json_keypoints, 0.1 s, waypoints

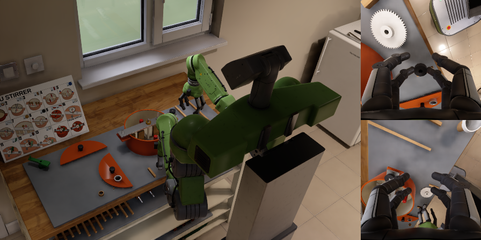R 564 -189 203, 0 0 -100, -92 -39 0, 44, tips 18 -30 147, 18 30 146, -18 30 147, -18 -30 147. L 434 47 62, 2 1 -100, -86 50 -1, 43, tips 19 29 146, 18 -30 147, -18 -20 148, -18 20 148. Base. Camera -540 739 1367, 59 -47 -65, -57 -82 7
{"right": {"points": [564.1, -189.7, 323.0, 593.7, -176.9, 203.0, 534.4, -201.7, 203.0], "thumb": [18.4, -30.1, 146.7], "index": [18.4, 30.2, 146.5], "middle": [-18.4, 29.9, 146.7], "ring": [-18.4, -29.7, 146.6]}, "left": {"points": [431.7, 46.1, 182.3, 406.4, 63.3, 62.0, 461.3, 31.5, 62.6], "thumb": [18.5, 29.4, 146.2], "index": [18.4, -30.1, 146.8], "middle": [-18.4, -20.4, 148.1], "ring": [-18.4, 20.2, 148.0]}, "base": [0.0, 0.0, 0.000]}

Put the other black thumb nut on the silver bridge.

{"right": {"points": [564.0, -190.0, 323.0, 593.5, -177.3, 203.0, 534.3, -202.1, 203.0], "middle": [-18.4, 29.7, 146.7], "ring": [-18.4, -29.4, 146.8]}, "left": {"points": [477.7, 62.4, 257.1, 452.2, 79.7, 137.0, 506.7, 48.2, 137.4], "thumb": [18.5, 29.5, 146.3], "index": [18.4, -29.5, 146.9], "middle": [-18.4, -3.7, 142.2], "ring": [-18.4, 3.8, 142.2]}, "base": [-0.6, -0.3, -0.001]}
